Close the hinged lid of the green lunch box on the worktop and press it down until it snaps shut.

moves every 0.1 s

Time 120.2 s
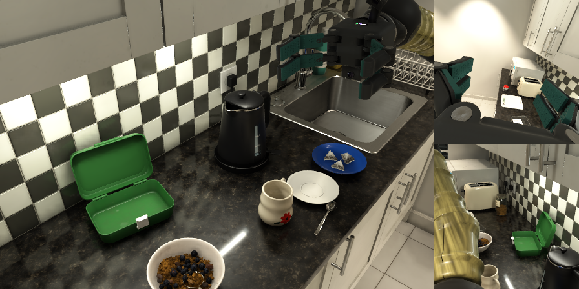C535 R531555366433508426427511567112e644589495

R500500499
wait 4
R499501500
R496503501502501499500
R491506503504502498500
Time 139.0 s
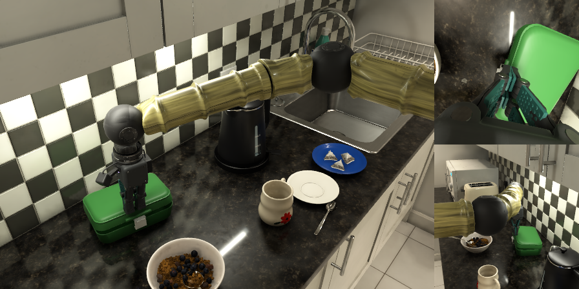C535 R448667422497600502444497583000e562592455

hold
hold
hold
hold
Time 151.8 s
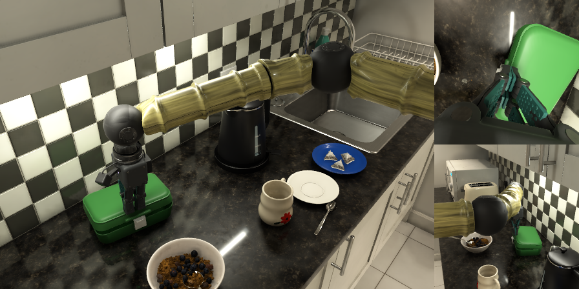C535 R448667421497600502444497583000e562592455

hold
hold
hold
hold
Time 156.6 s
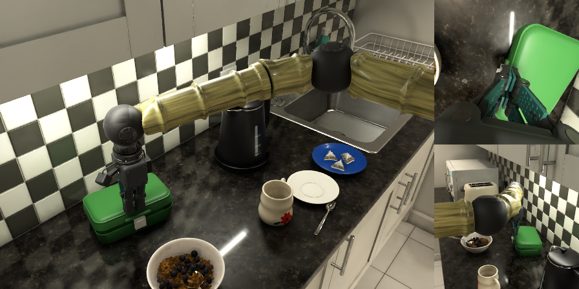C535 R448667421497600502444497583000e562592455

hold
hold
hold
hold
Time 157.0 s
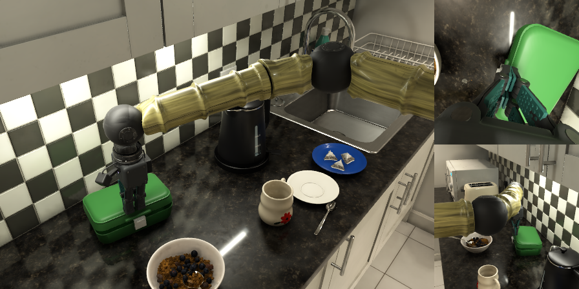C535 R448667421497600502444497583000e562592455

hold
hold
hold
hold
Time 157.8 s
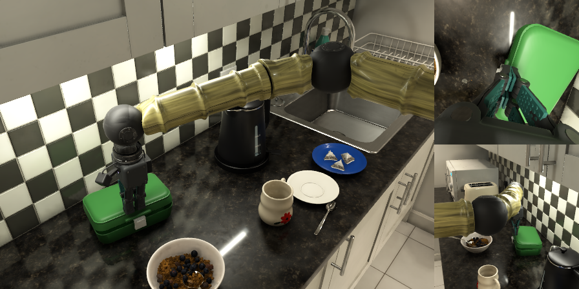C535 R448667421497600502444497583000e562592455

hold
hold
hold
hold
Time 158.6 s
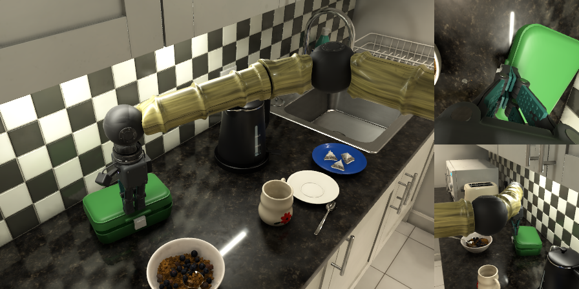C535 R448667421497600502444497583000e562592455

hold
hold
hold
hold
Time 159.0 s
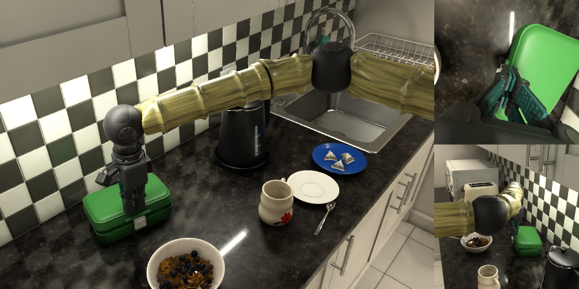C535 R448667421497600502444497583000e562592455

hold
hold
hold
hold
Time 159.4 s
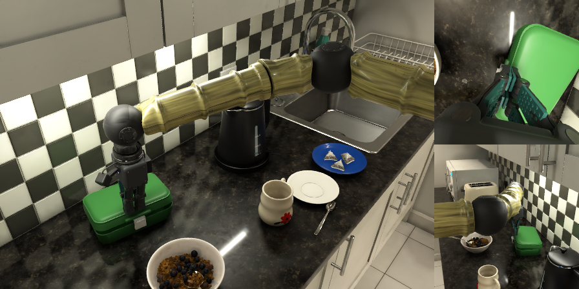C535 R448667421497600502444497583000e562592455

hold
hold
hold
hold
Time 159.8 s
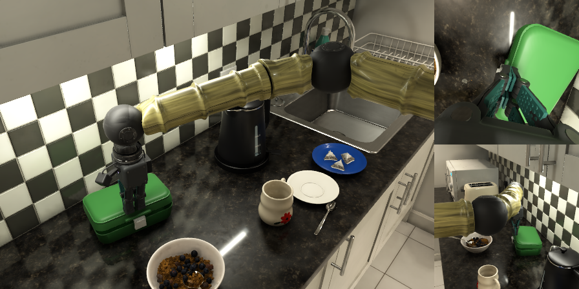C535 R448667421497600502444497583000e562592455

hold
hold
hold
hold
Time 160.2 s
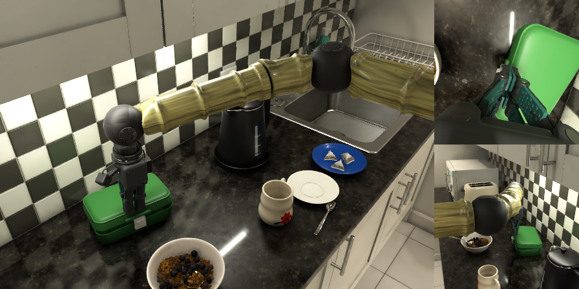C535 R448667421497600502444497583000e562592455

hold
hold
hold
hold
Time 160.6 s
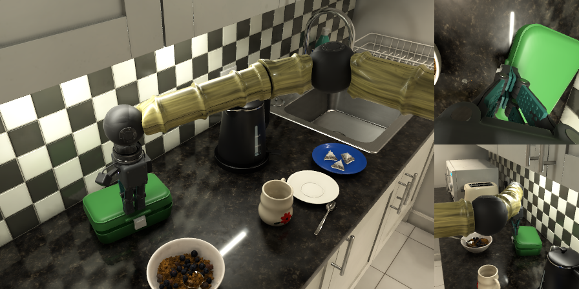C535 R448667421497600502444497583000e562592455

hold
hold
hold
hold
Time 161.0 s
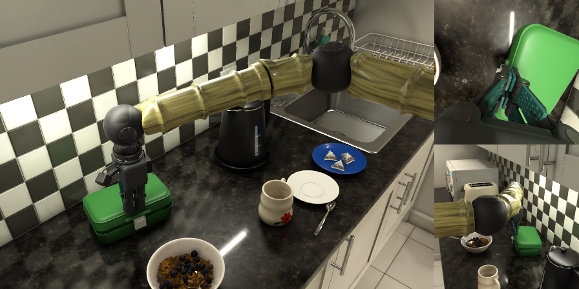C535 R448667421497600502444497583000e562592455

hold
hold
hold
hold
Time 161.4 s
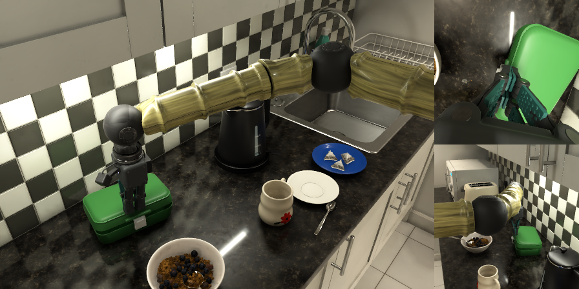C535 R448667421497600502444497583000e562592455

hold
R501529502
R501530502
hold
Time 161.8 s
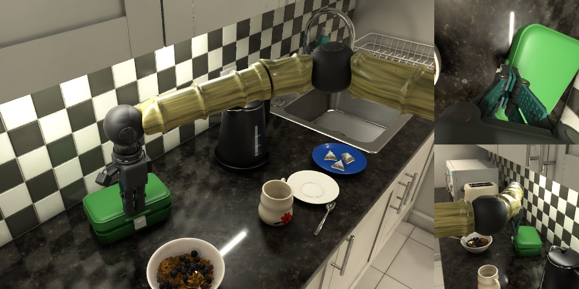C535 R448667421497600502444497583000e562592455

hold
hold
hold
R501531502
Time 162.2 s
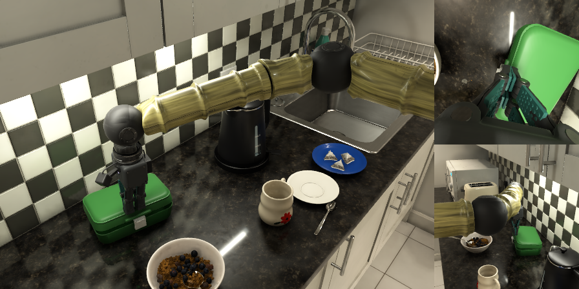C535 R448667421497600502444497583000e562592455

hold
hold
hold
hold
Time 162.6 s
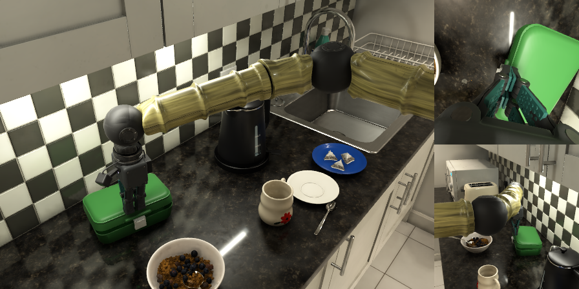C535 R448667421497600502444497583000e562592455

R501532502
hold
R496504501500500500500
hold
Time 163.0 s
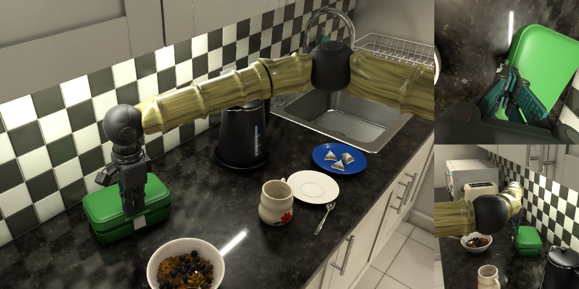C535 R447667421496600503444496583000e562591455

hold
hold
hold
hold
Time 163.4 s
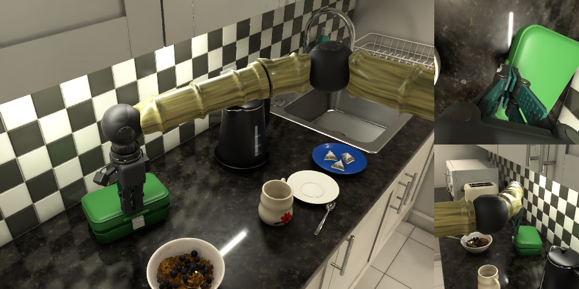C535 R446667421497600502444496583000e562591455

hold
R501507501
hold
hold
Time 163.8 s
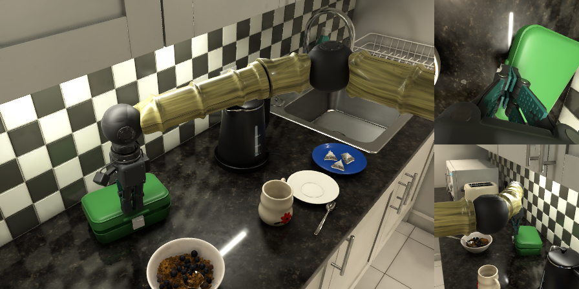C535 R446667421496600502444496583000e562591455

hold
hold
hold
hold
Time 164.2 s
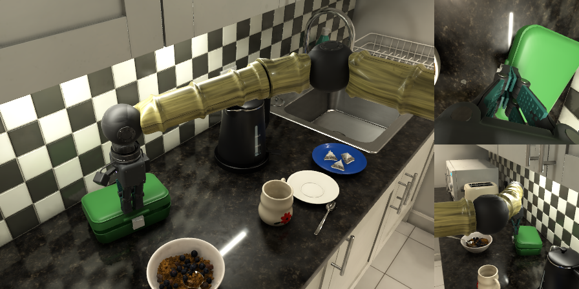C535 R446667421496600502444496583000e562591455

hold
hold
hold
hold
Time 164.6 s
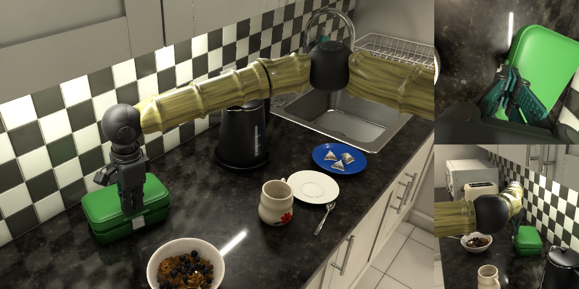C535 R446667421496600502444496583000e562591455

hold
hold
hold
hold
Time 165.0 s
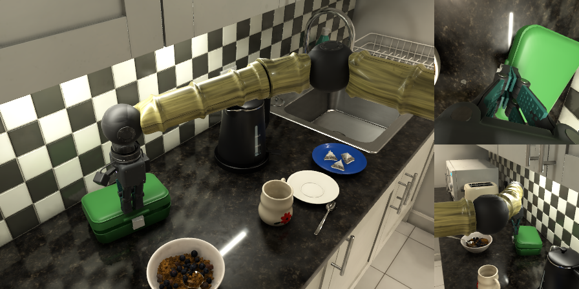C535 R446667421496600502444496583000e562591455

hold
hold
hold
hold
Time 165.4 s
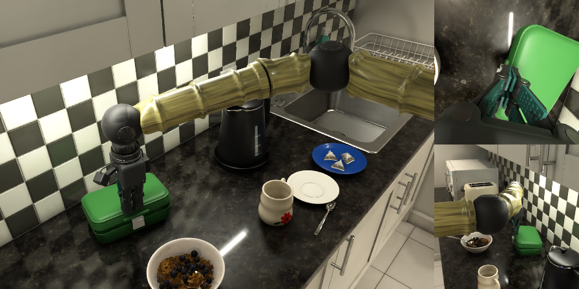C535 R446667421496600502444496583000e562591455

hold
hold
hold
hold
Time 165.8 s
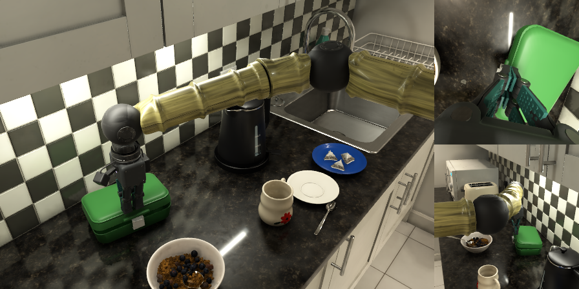C535 R446667421496600502444496583000e562591455

hold
hold
R501512501
R501516501
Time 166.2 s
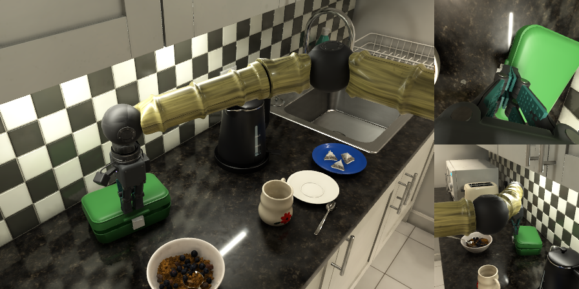C535 R446667421496600502444496583000e562591455

R501519501
R501522501
R501524501
R501525501
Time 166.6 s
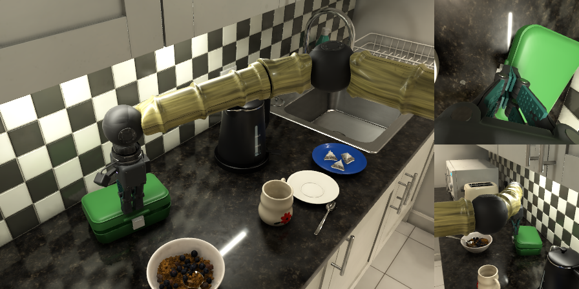C535 R446667421495600503445495583000e562591455

R501526501
hold
hold
hold
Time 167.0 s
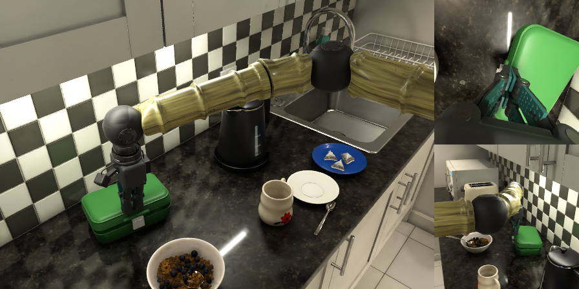C535 R446667421495600503445495583000e562591455

hold
R501527501
R501529501
hold
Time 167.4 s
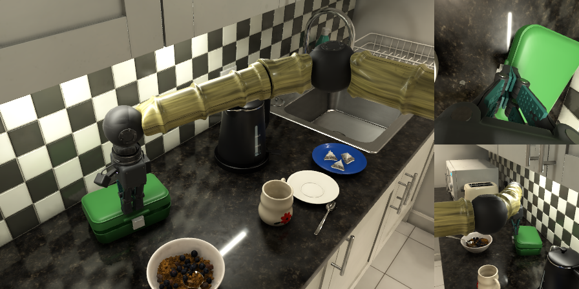C535 R447667421495600503445495583000e562591455

R497504501500500500500
hold
hold
hold
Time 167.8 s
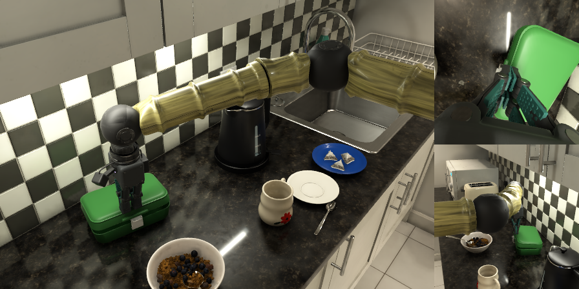C535 R446667421495600504445494583000e562590455

hold
hold
R500507501
hold
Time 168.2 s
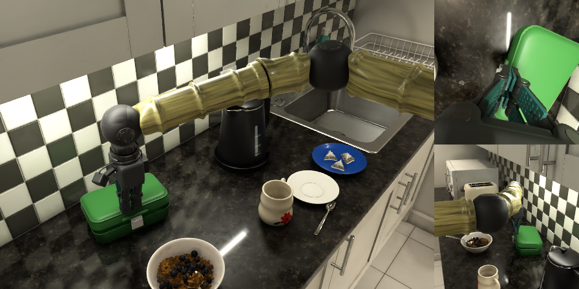C535 R446667421495600504445494583000e562590455

hold
hold
R500510501
R500514501
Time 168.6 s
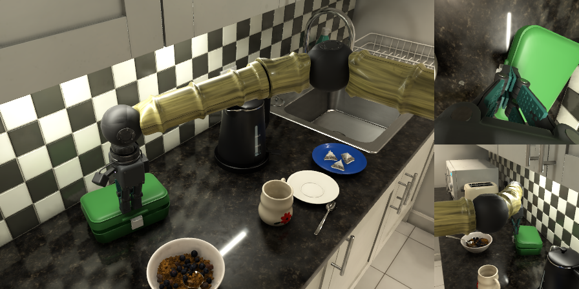C535 R446667421495600504445494583000e562590455

R500516500
R500518500
R499520499499500499500
R499521499
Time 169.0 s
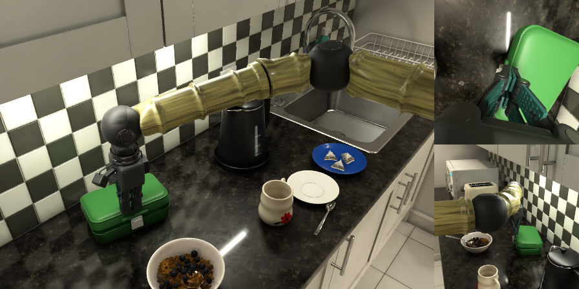C535 R446667421495600504445494583000e561590454

R499522499
R498522498
hold
hold
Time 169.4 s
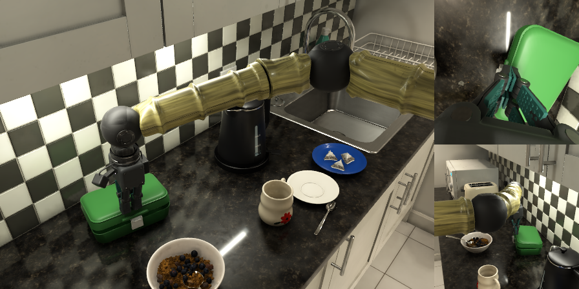C535 R446667421495600504445494583000e561590454

hold
hold
R498523498
hold
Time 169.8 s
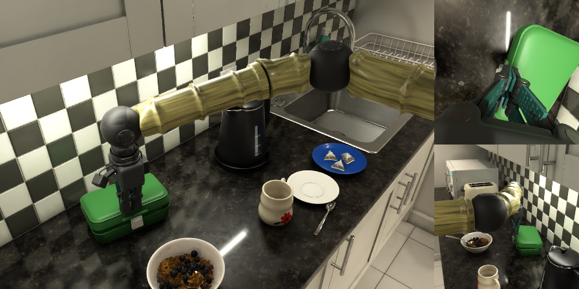C535 R446667421495600505445493583000e561590454

R498524498
hold
R498525498
hold
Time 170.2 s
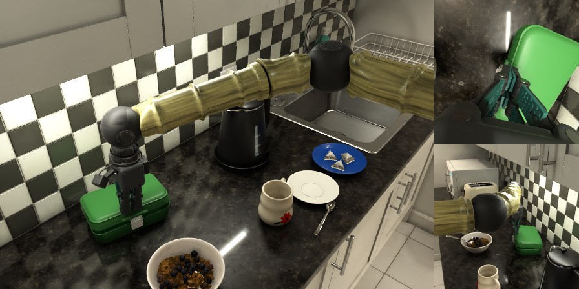C535 R445667421495600505445493583000e561590454

R498526498
hold
R498527498
hold
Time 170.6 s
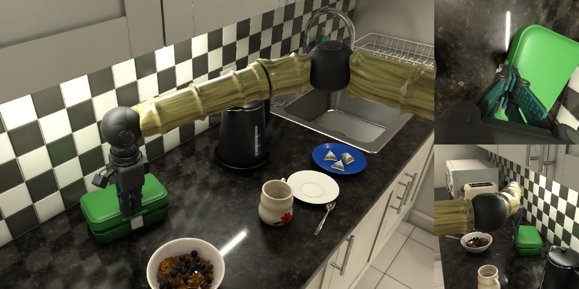C535 R445667421495600505445493583000e561590454

hold
R498528498
hold
R498529498
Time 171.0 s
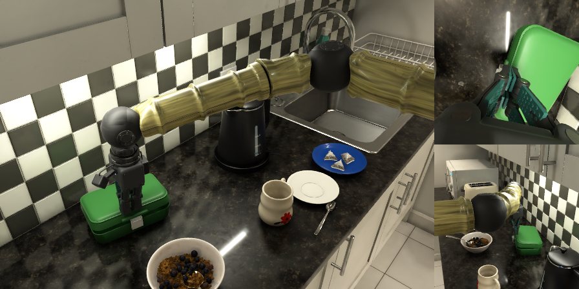C535 R445667421495600505445493583000e561591454

hold
R496504501500500499500
hold
hold
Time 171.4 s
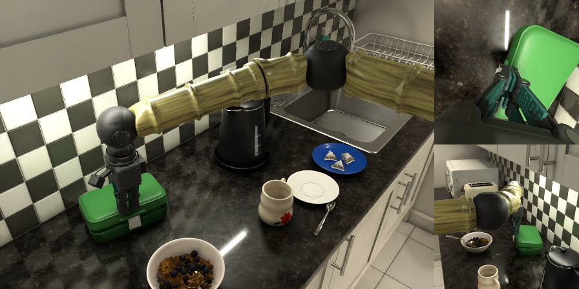C535 R444667421496600506445493583000e560589453

R502507499
hold
R501507501
R501507501
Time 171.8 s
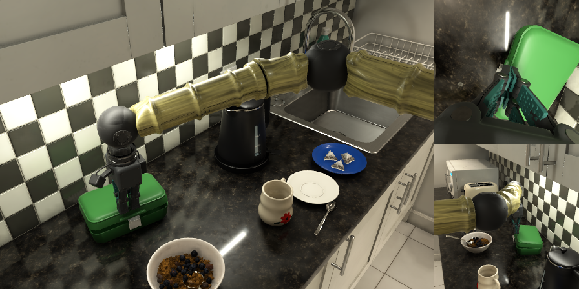C535 R444667421495600505445493583000e560590453

hold
hold
hold
R501511501
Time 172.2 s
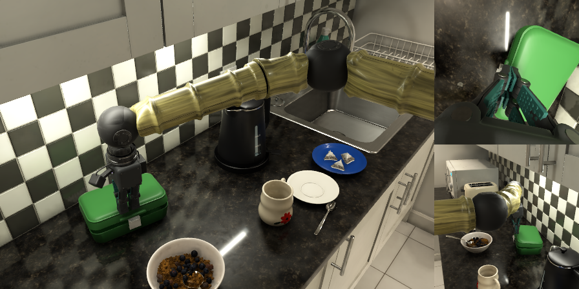C535 R444667421495600505445493583000e560590453

R501514501
R502517501
R501520501
R501522501
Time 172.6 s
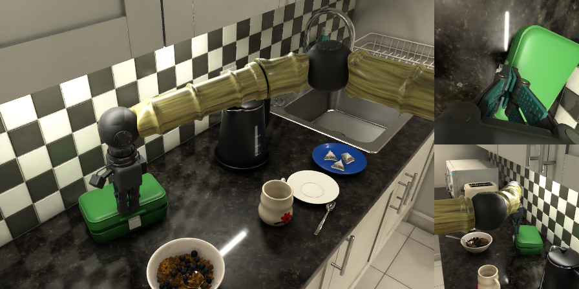C535 R444667421495600506445492583000e560590453

R501523501
R501524501
R501525501
hold
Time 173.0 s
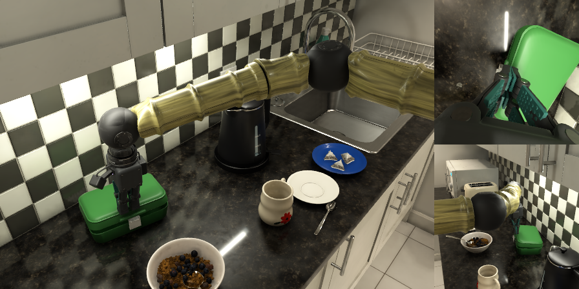C535 R444667421494600506445492583000e560590453

R501525501
hold
hold
hold
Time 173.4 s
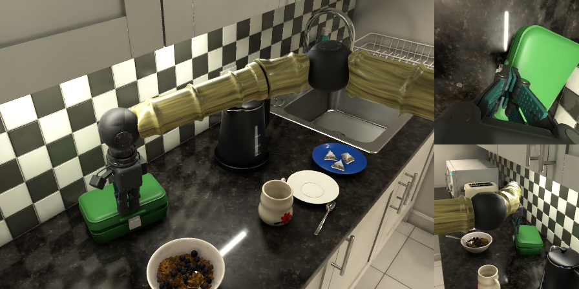C535 R444667421494600506445491583000e560590453

R501526501
R501527501
hold
hold
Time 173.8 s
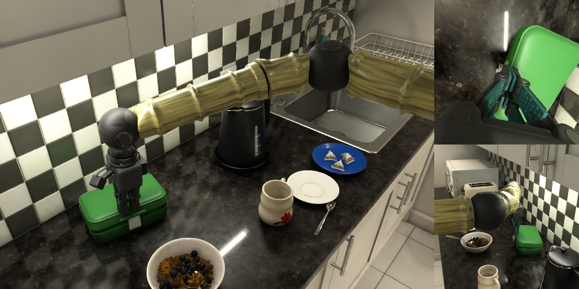C535 R444667421494600507445491583000e560590453

hold
hold
R501528501
R501529501
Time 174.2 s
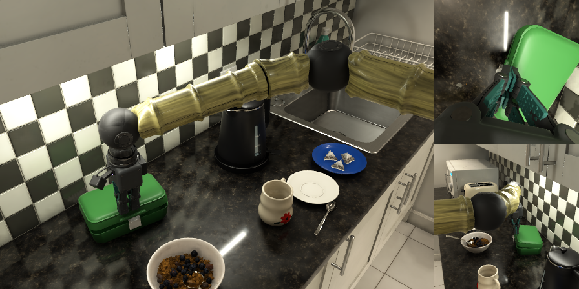C535 R444667421494600507445491583000e560590453

hold
hold
hold
hold
